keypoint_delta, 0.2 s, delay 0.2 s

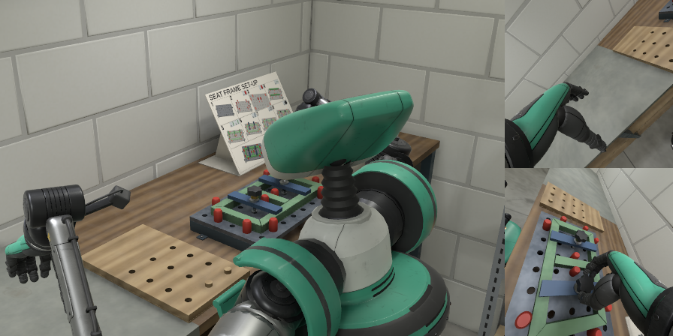R 101 674 1557, 0 100 -4, -89 -2 -45, 35, tips 15 19 124, 24 69 125, 6 70 126, -10 43 56, -22 42 51. L -309 534 750, 0 100 0, 63 0 -77, 96, tips 15 12 123, 21 -106 124, 4 -106 125, -13 -107 122, -28 -104 102. Base. Camera 804, 0 40 92, 100 -1 0

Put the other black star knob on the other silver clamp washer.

R500509500486500494513501508t501515497i499493499m500492497r499500501l500500500 L500500500 B500500500
